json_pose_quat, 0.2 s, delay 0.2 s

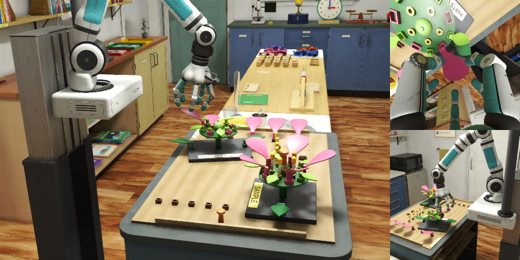R 376 126 187, -23 0 -97, -97 3 23, 75, tips 0 -46 147, 43 -14 147, 27 37 147, -27 37 146, -43 -14 146. Base. Camera 770 -1396 634, -23 92 -33, 97 23 -3
{"arm": {"position": [0.376, 0.126, 0.187], "rotation": [0.084, 0.692, -0.712, -0.083], "gripper": 0.075, "thumb": [0.000, -0.046, 0.147], "index": [0.043, -0.014, 0.147], "middle": [0.027, 0.037, 0.147], "ring": [-0.027, 0.037, 0.146], "little": [-0.043, -0.014, 0.146]}, "base": [0.000, 0.000, 0.000]}

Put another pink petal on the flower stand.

{"arm": {"position": [0.384, 0.191, 0.198], "rotation": [0.061, 0.488, -0.864, -0.107], "gripper": 0.076, "index": [0.044, -0.014, 0.147], "middle": [0.026, 0.037, 0.147]}}
